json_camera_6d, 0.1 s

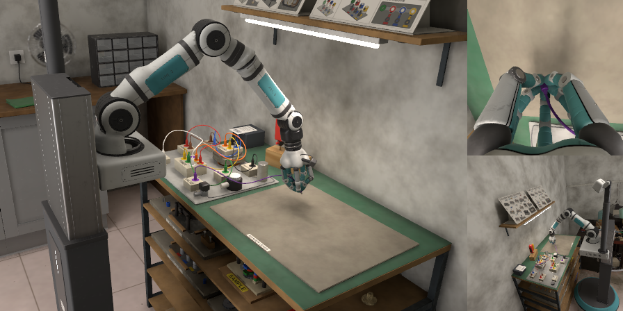R 230 115 1680, 15 94 32, -92 1 39, 5, tips 0 -15 143, 10 -4 145, 5 6 144, -5 7 144, -11 -4 146. Base. Camera 817, 2 -92 -38
{"arm": {"position": [0.230, 0.115, 1.680], "rotation": [-0.364, 0.349, -0.863, -0.919, 0.015, 0.393], "gripper": 0.005, "thumb": [0.000, -0.015, 0.143], "index": [0.010, -0.004, 0.145], "middle": [0.005, 0.006, 0.144], "ring": [-0.005, 0.007, 0.144], "little": [-0.011, -0.004, 0.146]}, "base": [0.000, 0.000, 0.000]}

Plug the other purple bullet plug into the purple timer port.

{"arm": {"position": [0.202, 0.067, 1.671], "rotation": [-0.323, 0.355, -0.877, -0.934, 0.029, 0.356], "gripper": 0.014, "thumb": [0.000, 0.003, 0.130], "index": [-0.024, 0.008, 0.113], "middle": [-0.013, -0.018, 0.118], "ring": [0.013, -0.018, 0.118], "little": [0.025, 0.007, 0.113]}, "base": [0.000, 0.000, 0.000]}
